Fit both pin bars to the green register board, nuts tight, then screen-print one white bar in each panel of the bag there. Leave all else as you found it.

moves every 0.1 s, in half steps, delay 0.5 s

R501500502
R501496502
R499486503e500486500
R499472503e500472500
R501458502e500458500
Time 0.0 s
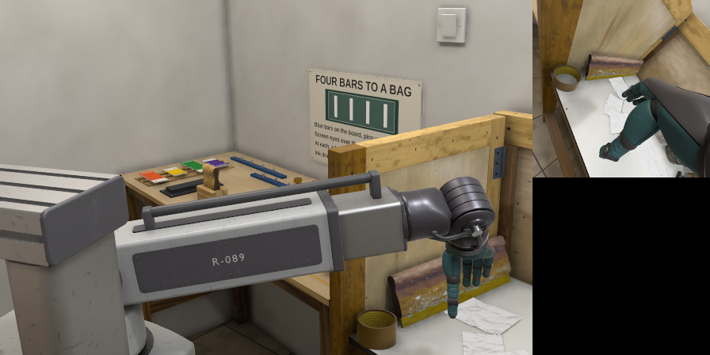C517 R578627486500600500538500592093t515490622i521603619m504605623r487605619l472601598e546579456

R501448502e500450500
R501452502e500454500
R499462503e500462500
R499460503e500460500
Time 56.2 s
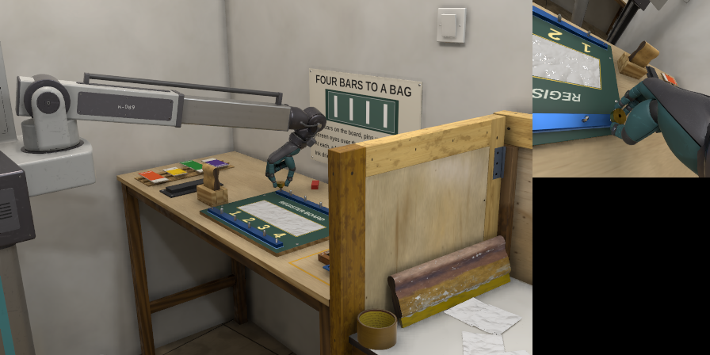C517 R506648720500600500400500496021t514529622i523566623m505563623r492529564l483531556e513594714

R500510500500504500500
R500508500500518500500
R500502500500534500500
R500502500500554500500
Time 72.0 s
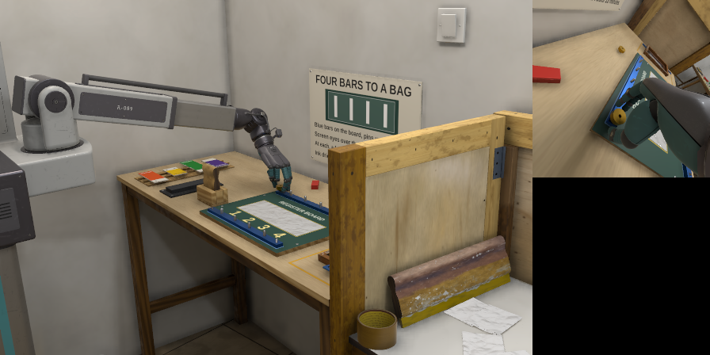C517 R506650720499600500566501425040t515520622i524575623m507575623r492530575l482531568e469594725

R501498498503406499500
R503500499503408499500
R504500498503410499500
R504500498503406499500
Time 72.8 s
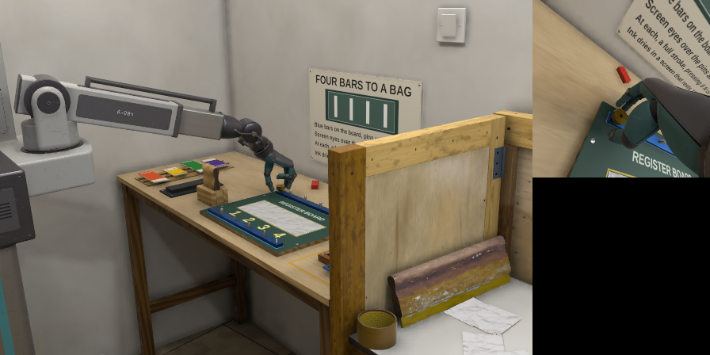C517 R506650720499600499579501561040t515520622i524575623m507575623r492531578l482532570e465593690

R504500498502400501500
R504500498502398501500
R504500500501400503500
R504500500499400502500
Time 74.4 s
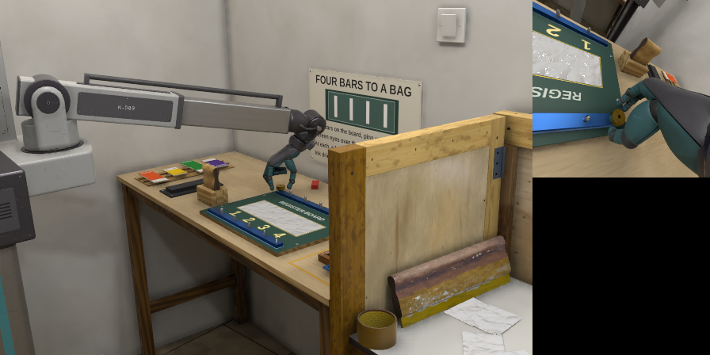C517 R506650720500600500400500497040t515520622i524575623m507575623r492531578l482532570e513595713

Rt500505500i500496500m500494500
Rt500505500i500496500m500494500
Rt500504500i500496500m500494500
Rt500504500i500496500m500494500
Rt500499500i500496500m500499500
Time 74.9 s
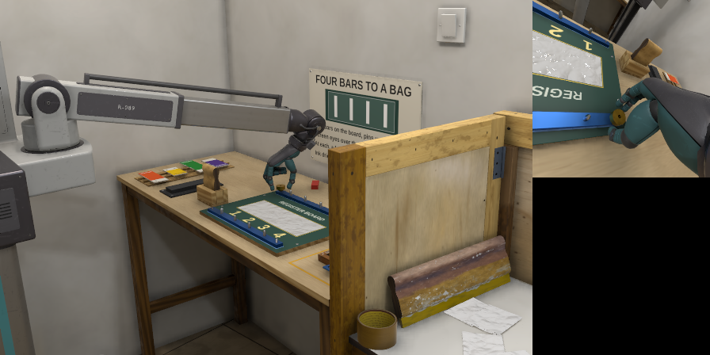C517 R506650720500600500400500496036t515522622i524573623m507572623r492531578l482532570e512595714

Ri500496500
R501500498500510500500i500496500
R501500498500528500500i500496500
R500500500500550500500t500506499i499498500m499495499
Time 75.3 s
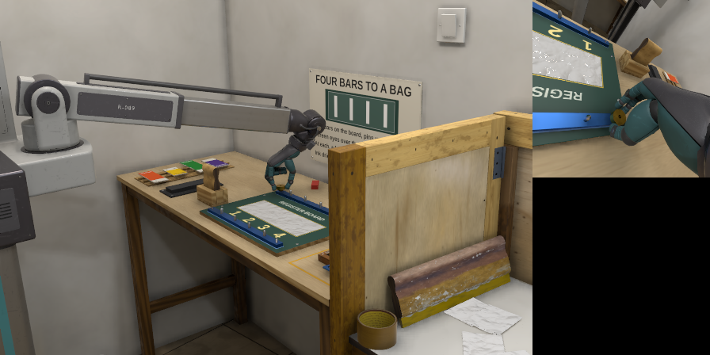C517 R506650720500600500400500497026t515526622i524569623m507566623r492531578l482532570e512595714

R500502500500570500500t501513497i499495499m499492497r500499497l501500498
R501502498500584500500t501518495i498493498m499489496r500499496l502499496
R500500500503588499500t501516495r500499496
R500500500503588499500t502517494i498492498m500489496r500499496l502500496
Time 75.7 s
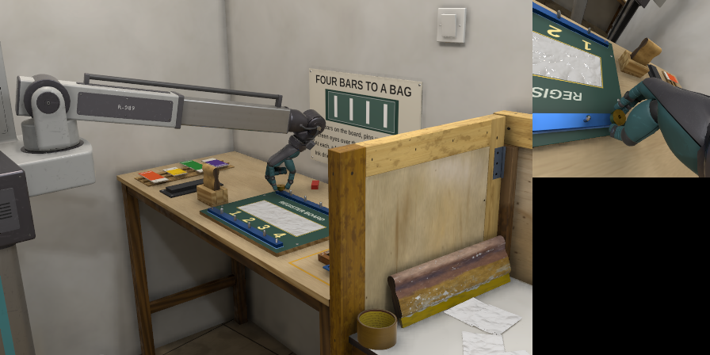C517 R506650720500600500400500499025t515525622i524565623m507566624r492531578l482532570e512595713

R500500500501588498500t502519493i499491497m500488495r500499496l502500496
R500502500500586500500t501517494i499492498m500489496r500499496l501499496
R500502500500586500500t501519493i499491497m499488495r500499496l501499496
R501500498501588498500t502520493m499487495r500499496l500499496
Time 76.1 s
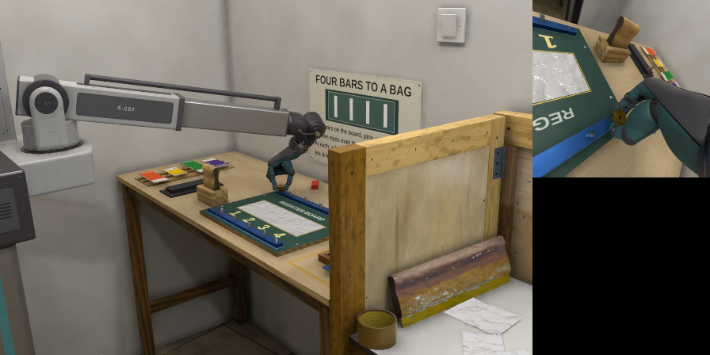C517 R506650720500600499411500546021t515528622i524563623m506565623r492531576l482531568e510595701

R501500498501586498500r500499496
R500500500499588497500t502519493r500499496l500500498
R500502500498586499500r500500496l500501499
R500502500498588499500
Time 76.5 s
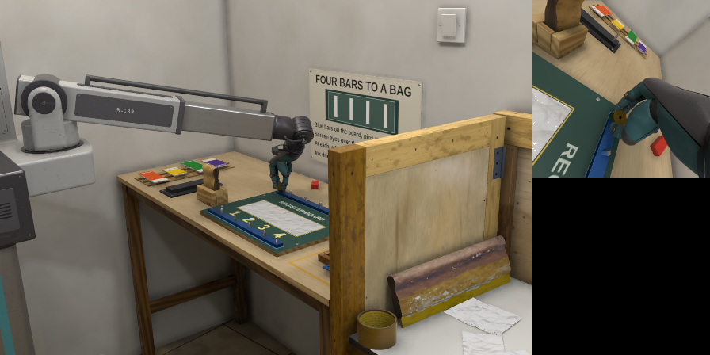C517 R506650720500600500456500590021t515528622i524563622m507565623r492529572l484531563e499594689

R501502498498588499500
R501500498499586497500r500500497l500501499
R500500500498588499500
R500502500498586499500
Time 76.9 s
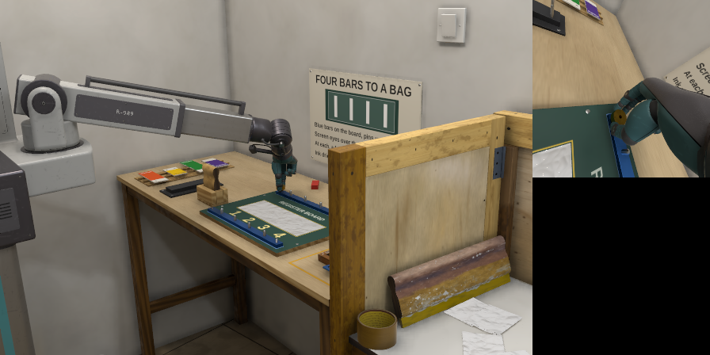C517 R506650720499600500519500598020t515529622i524563622m506565623r492528568l483530559e482594684

R501502498497588498500
R499500497497588498500
R501500498497588501500
R501500498497590501500
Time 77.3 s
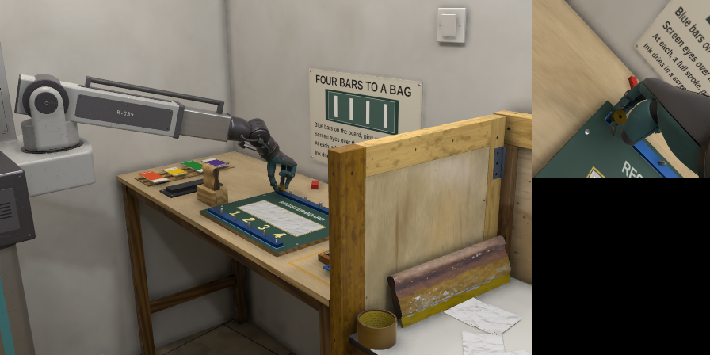C517 R506650720499600501575500566020t516529621i524563622m506566624r492528566l483531557e467593689

R501500498496590500500t500518494i498490498r500501499l501500501
R501500498496588500500
R500500500497588501500
R500500500499586502500
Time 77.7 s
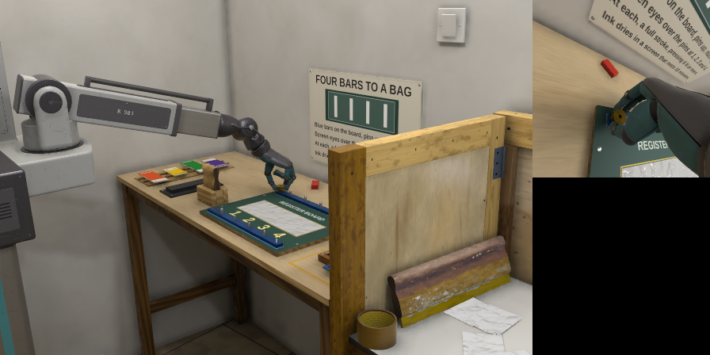C517 R506650720500600501600500509020t516529621i524564622m506566624r492528564l483531556e459593701

R499500497499586502500
R499500497499588502500
R500500500499588502500
R500500500500586500500
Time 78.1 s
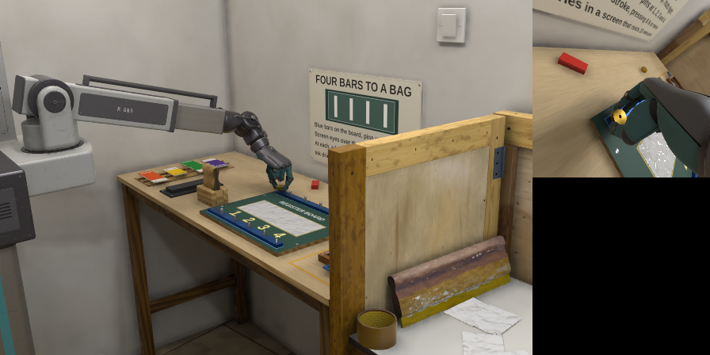C517 R507650720500600501580500440020t516529622i524563623m506565623r492529564l483531556e464594721

R498500499500588500500
R498500499499588502500t499519493
R500500500501586503500
R500500500501574503500
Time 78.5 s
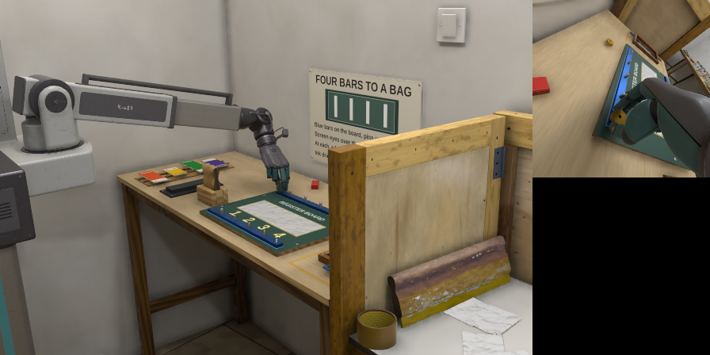C517 R507650720500600500527500404020t516529622i524563623m506565623r492529564l483531556e478594731

R500500500500558500500
R500500500500536500500
hold
hold
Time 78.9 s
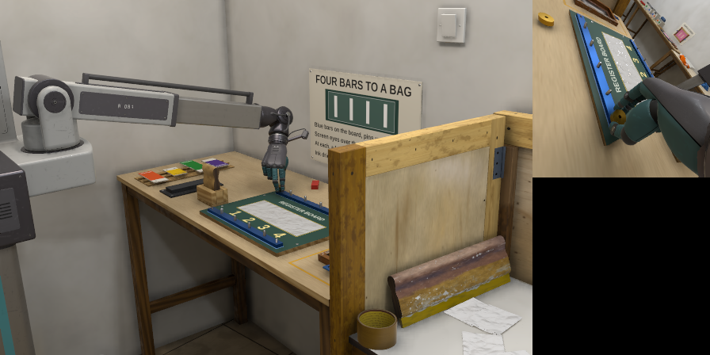C517 R507650720501600500464500407020t516529622i524563623m506565623r492529564l483531556e495595732

Rt499518494i498491498m499488495
Rt499509497i499496499m500494498
Rt500499500i500501500m501500500r500499500l500500499
Rm500501500r500499500l499500500
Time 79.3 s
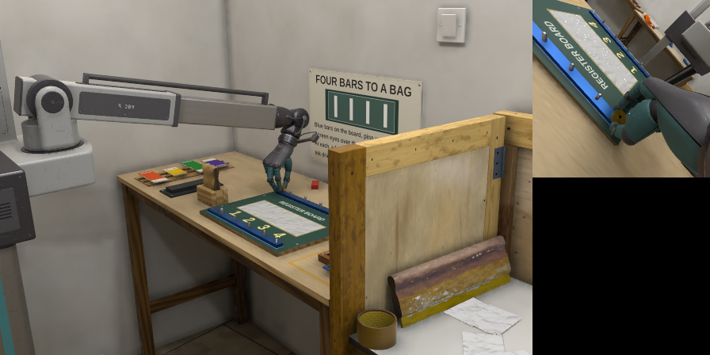C517 R507650720500600500433500426020t516529622i524563623m506565623r492529564l483531556e502595730

R500500500500494500500i500501500r500501500l500500501
R500500500500478500500t499500500m500501500r500501500l500500501
R500500500500458500500t499499500i500501500m500502500l501500500
R500500500500432500500t499495500i500506500m500506500r500500501l500500501
R500500500501412498500t499491499i500509500m500508499r499499505l500499505
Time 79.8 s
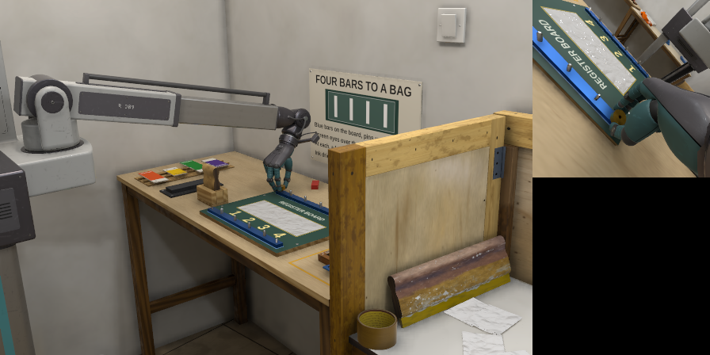C517 R507650720500600500432500427023t516527622i524564623m507566624r493529564l483531556e502595729

R500500500501402498500r499499506l500499508
R500500500500400500500t500497500r499501509l500500506
R501500498498398499500t500501501l500500506
R500500500498398499500i499501500r500502505l500502507
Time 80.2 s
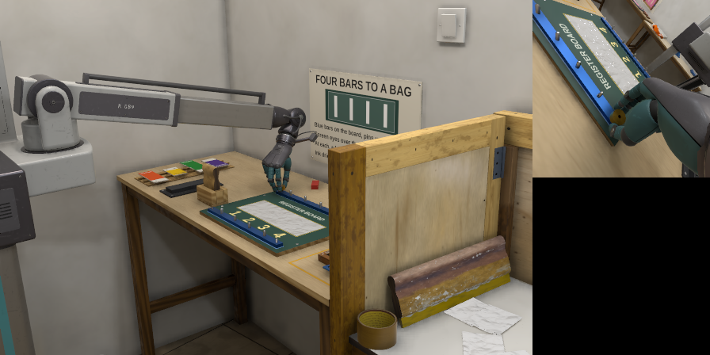C517 R506650720500600500449500414026t516525622i524566623m507568624r493529565l483531556e499595731

R500500500501400498500r500502504l500502506
R503500499501400498500r500501502l500501502
R501500498501400498500r500501501l500501502
R501500498501398498500
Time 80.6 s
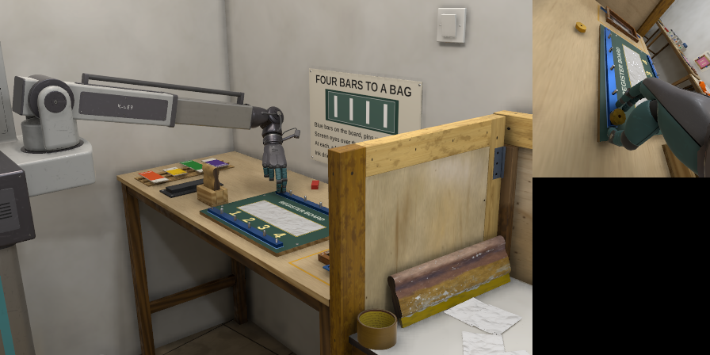C517 R506650720499600500518501402042t515518622i524574623m507575623r492529573l483531563e482595732

R500498500501398498500
R501498498501400498500
R501500498501404498500l500500501
R501500498503406499500
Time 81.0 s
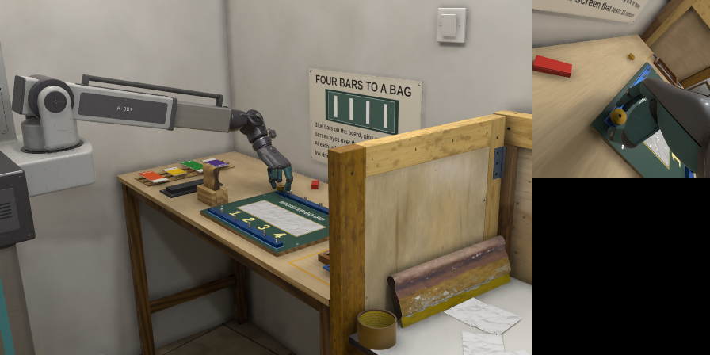C517 R506650720499600500579501438040t515520622i523575623m507575623r492531578l482532569e465594722

R502500497503408499500
R504498498501408498500
R504498498501406498500
R503500499502404501500
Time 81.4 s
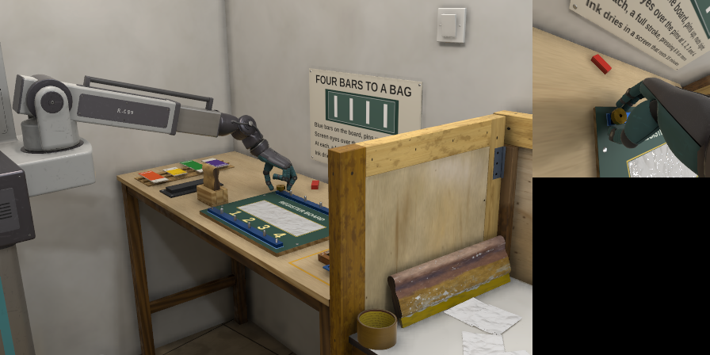C517 R506650720499600499600501507040t515520622i523575623m507575623r492532578l482532570e459593704

R503500499502400501500
R504498500502398501500
R503498499503398502500
R503500499502400501500
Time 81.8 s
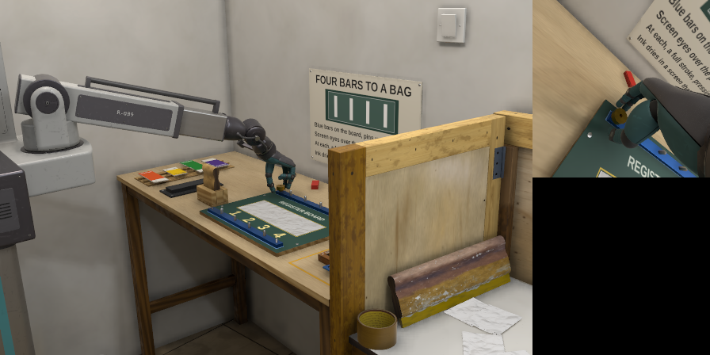C517 R506650720500600499573501568040t515520622i523575623m507575623r492532578l482532570e465593690

R504500498502400501500
R503500499501400503500
R503500499499398502500
R503500499499400502500
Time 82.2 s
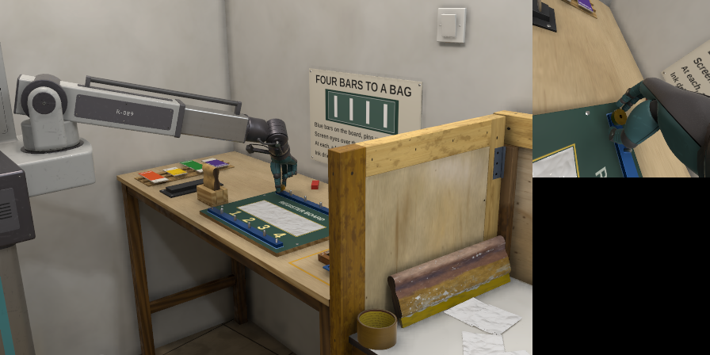C517 R506650720500600499501501600040t515520622i523575623m507575623r492532578l482532570e487594684

R503500499499400502500
R502500501499402502500
R502500501499412502500
R502500501499432502500
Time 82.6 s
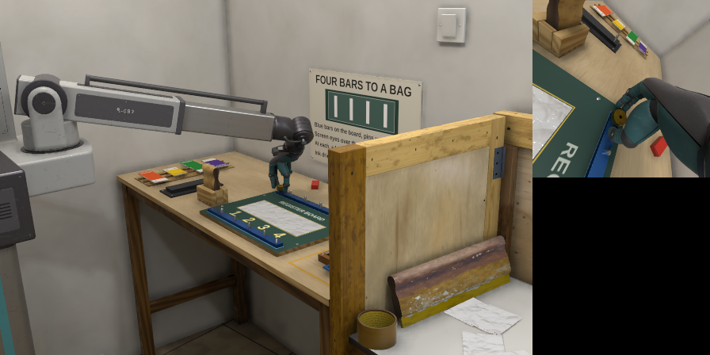C517 R506650720501600500441500581040t515520622i523575623m507575623r492532578l482532570e501595690

R502498501499458502500
R501498498497482501500
hold
hold
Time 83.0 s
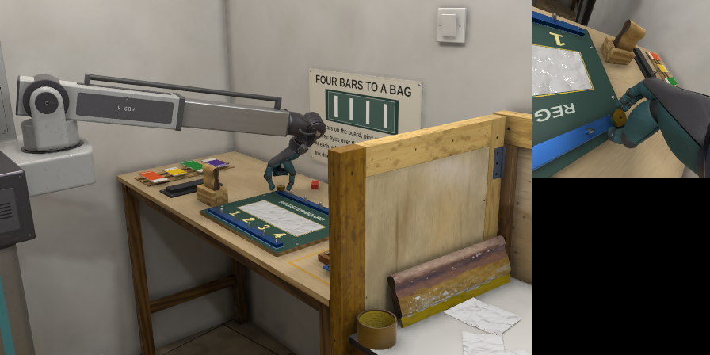C517 R506650720501600501402500522040t515520622i523575623m507575623r492532578l482532570e511595705

R502500501500500500500t500501500
Rt500505500i500497500m500496500
R500500500500502500500t500506500i500495500m500495500
hold
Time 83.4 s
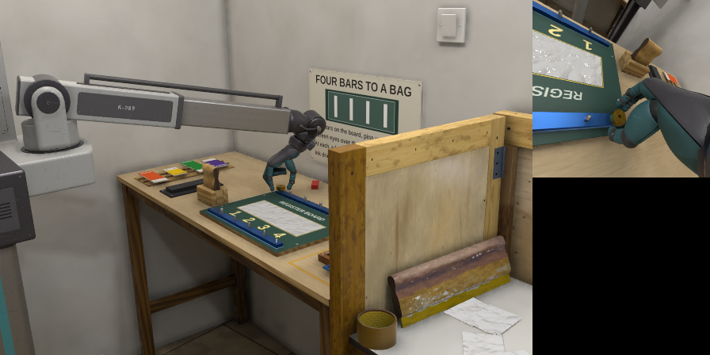C517 R506650720500600500400500496040t515520622i523575623m507575623r492532578l482532570e512595713

Rt500505500i500495500m500495500
Rt500505500i500495500m500495500
Rt500500499i500495500m500495500
Ri500495500m500495500
Ri500495499m499500500
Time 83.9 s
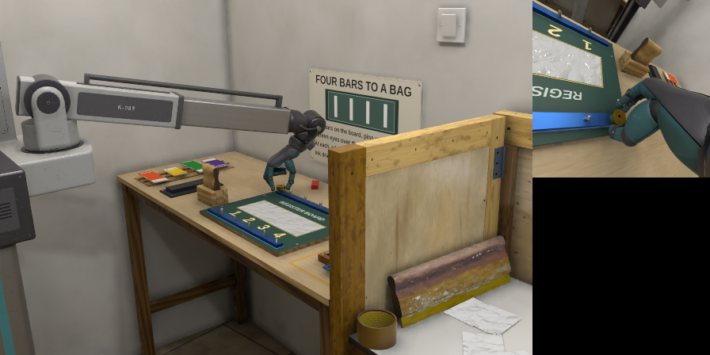C517 R506650720500600500400500497032t515525622i523571623m507571623r492532578l482532570e512595714

Rt500507498i500498499m500498499
R503500499500502500500t502519495i499493498m499493497r500499496l501500498
R503500499500516500500t502523493i499491498m500489496l501499496
R500498500500534500500t502518495m500491497r500499496l502499496
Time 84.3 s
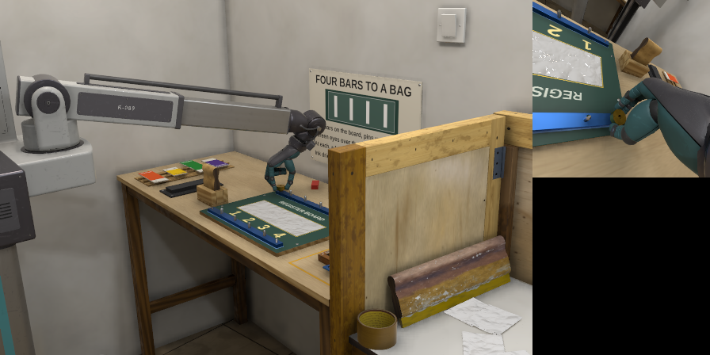C517 R506650720500600500400500497025t515526622i523566623m507566623r492532578l482532570e512595714

R500500500500556500500t502520493i498490498m500489496r500499496l502499496
R500500500500574500500r500499496l501500496
R500500500501584498500t503522492i498489497m499488495r500499496l501499496
R500500500501586498500t503525490i498487496m499487494r500499496l501499496
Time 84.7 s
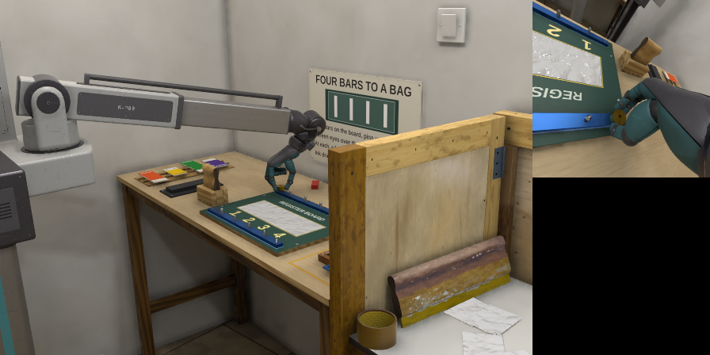C517 R506650720500600500400500499022t515528621i524565623m506566623r492531577l482532569e512595713

R500500500501586498500t503528489i498486496m499485494r500499496l501500496
R501500498503586499500t503529488r500499496l500500497
R500500500503586499500t503528488r500499496
R500500500500586500500r500499496l500500498
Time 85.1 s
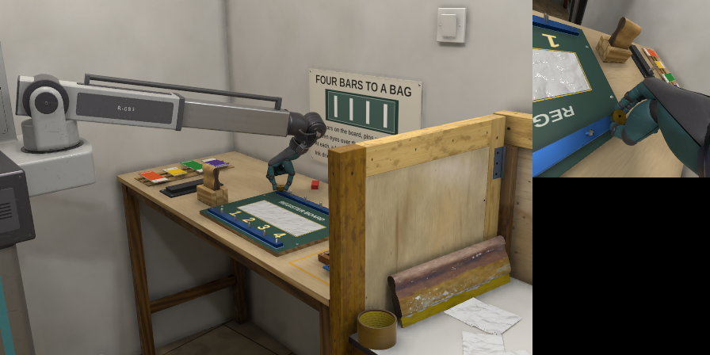C517 R506650720500600499409500542021t515528622i523564623m507565623r492530572l483531563e512595704

R500500500500584500500
R500500500501582498500
R500500500499584497500m499485493r500500497
R500500500498586499500
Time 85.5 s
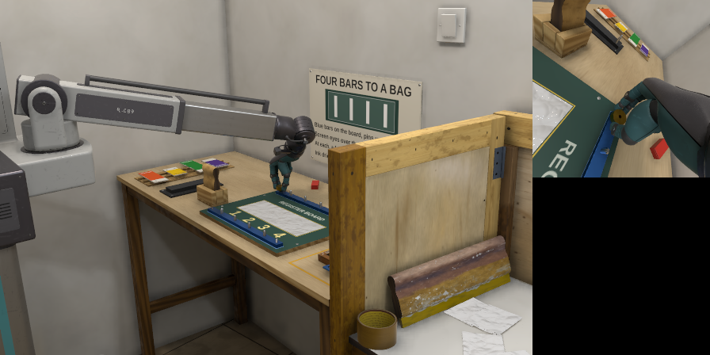C517 R506650720500600500452500588021t515529622i523564623m506565623r492529568l484530559e502595691

R500500500498586499500
R500500500498582499500
R500500500499566497500
R500500500499548497500
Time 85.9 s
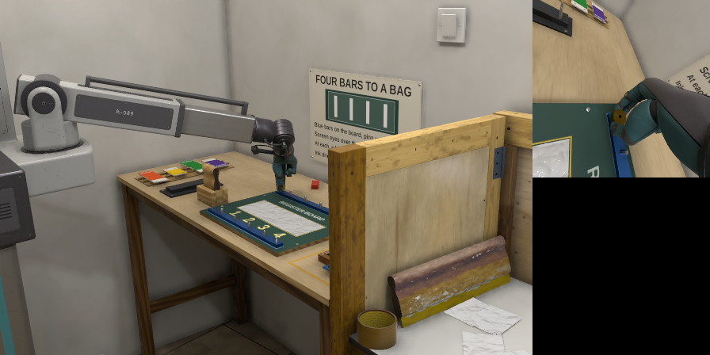C517 R506650720500600500513500599020t515529622i524564623m506566623r492528566l483530557e487594684

R500500500498526499500
hold
hold
hold
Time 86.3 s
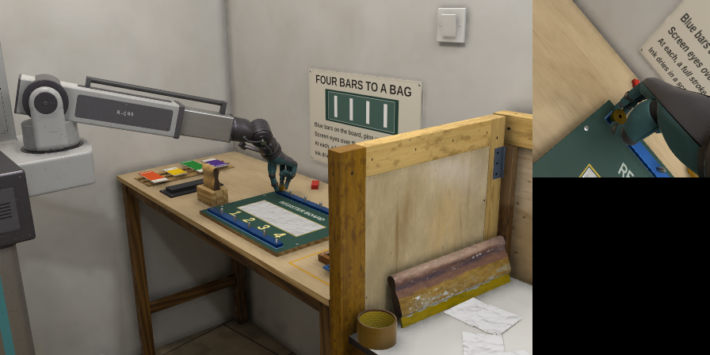C517 R506650720499600500567500574020t515530622i524564623m506566623r492528564l483530557e470593687

R501500498500522500500
R501500498500544500500
R500500500500552500500
R500500500498548499500
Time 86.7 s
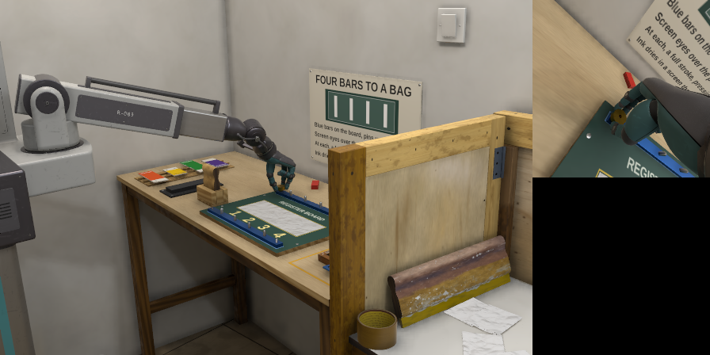C517 R506650720500600500578500562020t515530621i523564623m506566623r492528564l483530557e465593690

R501500498498530499500
R501500498500512500500
hold
hold
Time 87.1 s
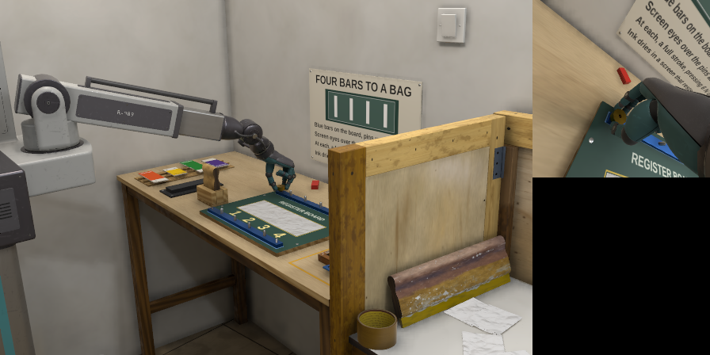C517 R506650720500600501591500541020t515530621i524564623m506566623r492528564l483530557e461593694

R501500498499522502500
R501500498499542502500
R500500500500552500500t504526489i498484495m500484493r499501498
R501500498498550499500
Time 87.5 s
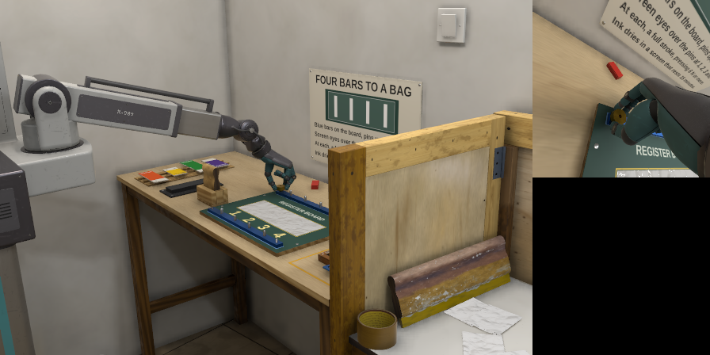C517 R506650720500600501596499528020t515530621i524564623m506566623r492528564l483530557e460593697

R501498498498532499500
hold
hold
Rt508526489i496486496m498483493
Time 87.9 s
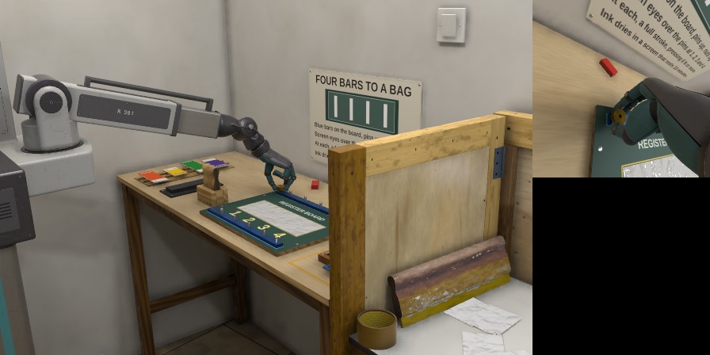C517 R506650720500600500600500509020t514530621i524564623m506566623r492528564l483530557e459593700

R501498498500504500500
R501500498500522500500
R501500498502540501500
R501498498501550503500
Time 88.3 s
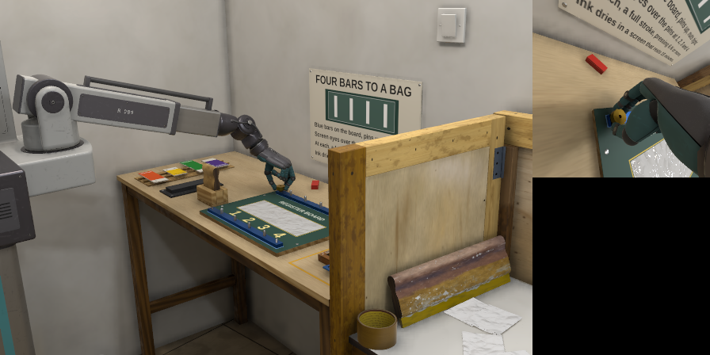C517 R506650720501600500600499490020t513530621i525563622m507566623r492529564l483531556e458594706

R501498498499550502500t508526489i496485495
R501498498498532499500
hold
Rt510527488m500485493
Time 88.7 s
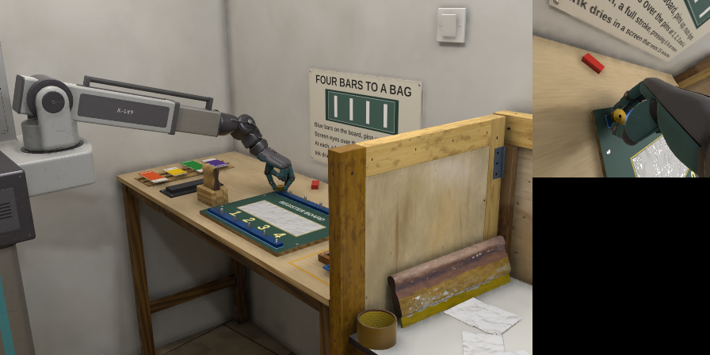C517 R506650720501600500598499480020t513530621i525564623m506565623r492529564l483531556e458594707

hold
R499498497502506501500
R499498497502522501500
R499498497499538502500
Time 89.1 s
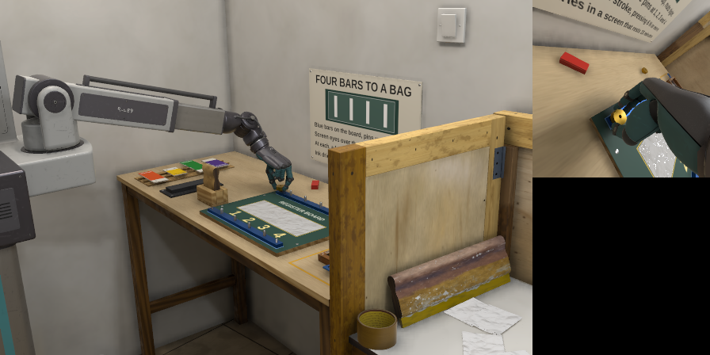C517 R507650720501600500589499454020t513530621i525563623m505565623r492529564l483531556e460594715

R499498497499546502500t511527488i496484495
R499498497500546500500
R499498497500530500500
hold
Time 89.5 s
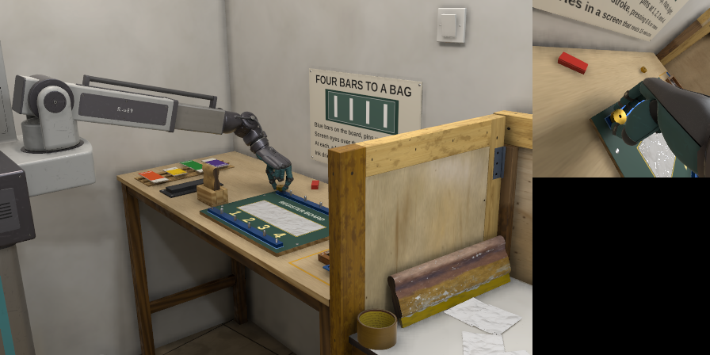C517 R506650720501600500587500451020t513530621i525564623m506565622r492529564l483531556e461594715

hold
R498498496501530503500
R497498498500554500500
R500500500500542500500
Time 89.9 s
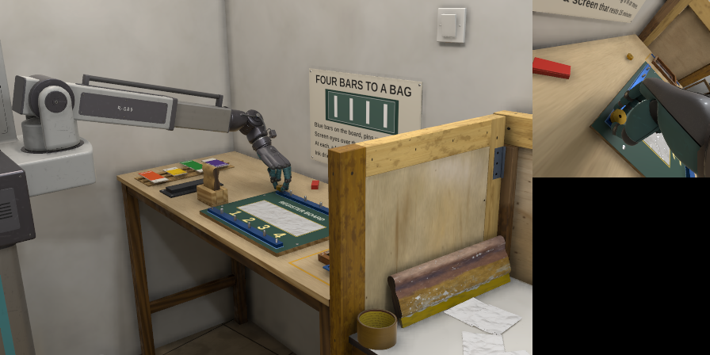C517 R507650720501600500568500427020t513530621i524564623m506565622r492529564l483531556e466594723

R502500501t512528488i497482495m499488495
hold
hold
Rt514528488
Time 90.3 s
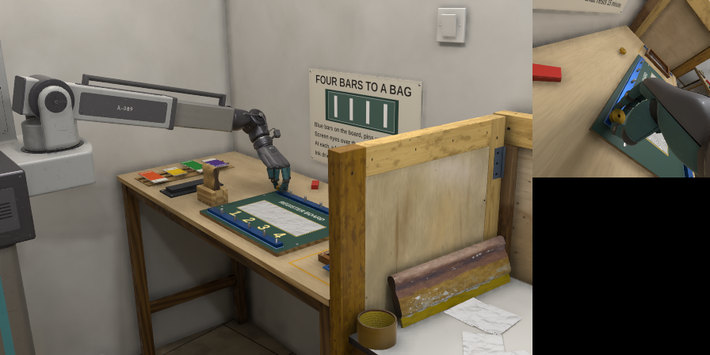C517 R506650719500600500557500418020t514529622i523565623m506563622r492529564l483531556e467594724

hold
R502500501500518500500
R502500501500546500500
R502500501500550500500t515528487i498482494
R502500501502530501500
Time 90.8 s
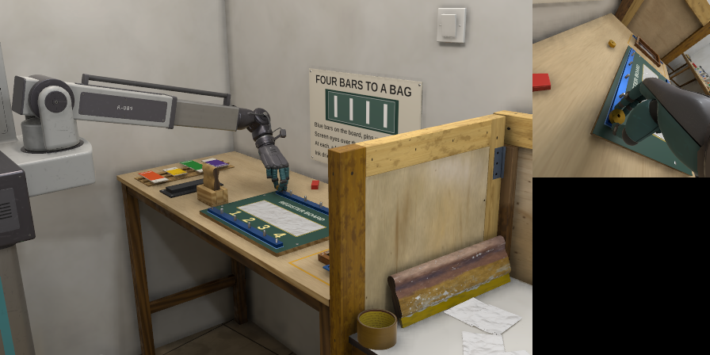C517 R506650720500600500547500412019t512530621i523565623m505563622r492529564l483531556e471594728

hold
hold
R503500502500530500500t517528487i497481494
R504500500500556500500
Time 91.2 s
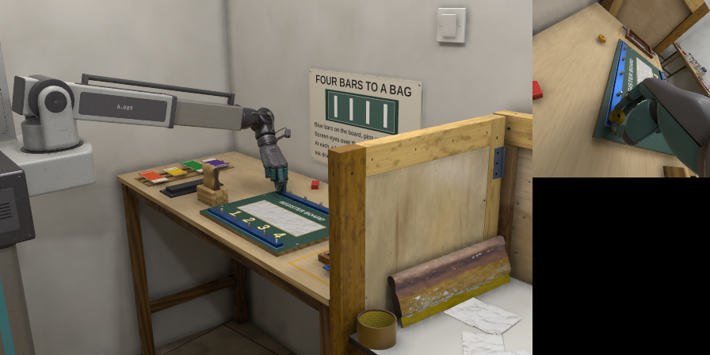C517 R506650720501600500529500404019t511530621i523565623m505563622r492529564l483531556e474595730

R506498502500544500500
Ri495480493m501492496
hold
hold
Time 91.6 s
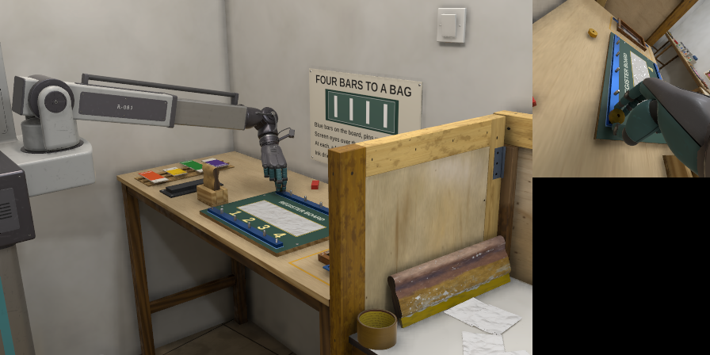C517 R506650720500600500520500402019t512530621i524565623m505563622r492529564l483531556e477595731

R504498500500530500500
R504498500500554500500
R506498499500544500500
R506498499
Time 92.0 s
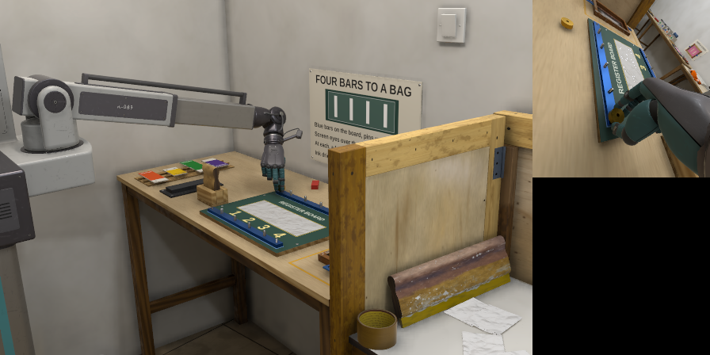C517 R505650720500600500496500400018t513530621i524565623m505561621r492529564l483531556e484595733

hold
hold
Rt508515495i498489497m500496498r500500499
R506498499502500501500t499500500i500499500m500501500r500499500l500499500
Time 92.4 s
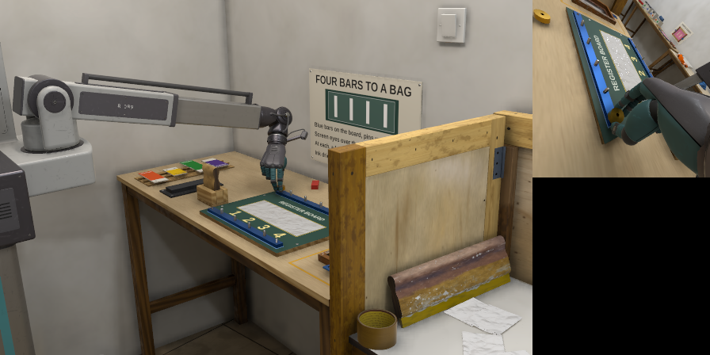C517 R505650720500600500474500404019t514530621i523566623m506561621r492529564l483531556e489595734

Rt500499500i500501500r499500500l499500500
Rr500501500l500501500
R504500498t502499500i500501500m500500499r500501500l501501500
Rt502499500m500501500l501500500
Rt502495500i499505500m500504500l500500501
Rt503491500i500508500m501511501r500501504l500500507
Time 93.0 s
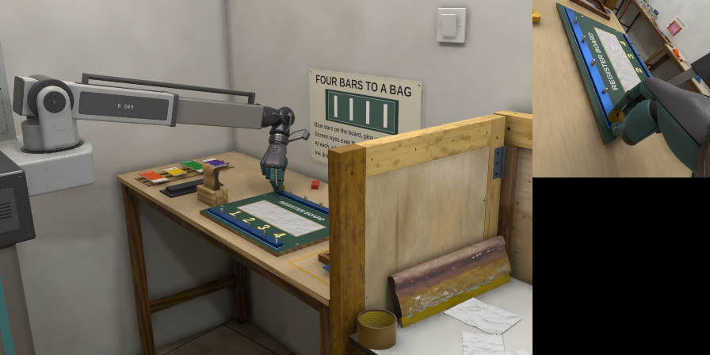C517 R506650720500600500471500404021t512529622i524567623m506563621r492528564l483530556e491595733

Rt503490500m501514501r499501506l500500506
R500500500500498500500t501495500m500508501l500501509
R502500501500484500500t500499500i501500500m500501501r500500503l500501504
R503500499500464500500t500502500i500499500r500501503l501500505
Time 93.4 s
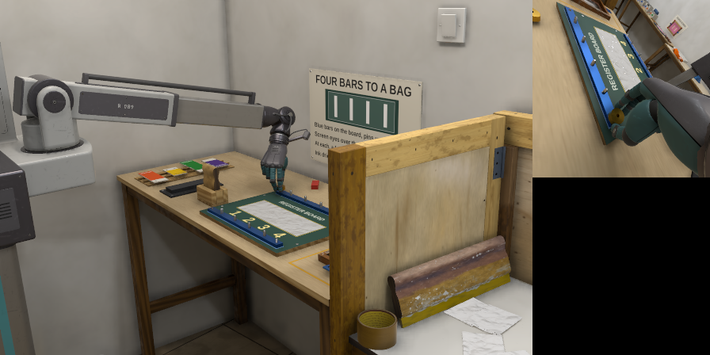C517 R506650720500600500471500404024t512527622i524568623m506564621r492529565l483531556e491595733

R501500498500440500500t500502500r500501503l501500505
R501500498500424500500r500501503
R501500498500414500500r500501503
R503500499501412498500r500500502l500501502
